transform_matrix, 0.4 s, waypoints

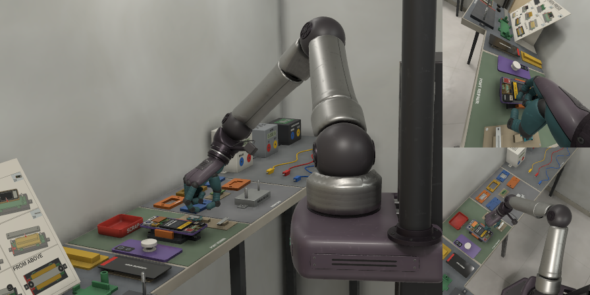R 413 -339 53, 4 4 -100, 73 69 5, 10, tips 18 29 106, 18 65 108, 7 44 74, -10 41 65, -22 39 60. Camera 44 1336 638, 18 -95 -24, -98 -17 -4
matrix: -0.686 0.726 0.037 0.413 0.727 0.685 0.040 -0.339 0.004 0.054 -0.999 0.053; gripper: 0.010; thumb: 0.018 0.029 0.106; index: 0.018 0.065 0.108; middle: 0.007 0.044 0.074; ring: -0.010 0.041 0.065; little: -0.022 0.039 0.060

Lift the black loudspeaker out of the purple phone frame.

matrix: -0.931 0.364 0.021 0.429 0.365 0.929 0.058 -0.317 0.002 0.061 -0.998 0.044; middle: 0.007 0.043 0.074; little: -0.021 0.039 0.060
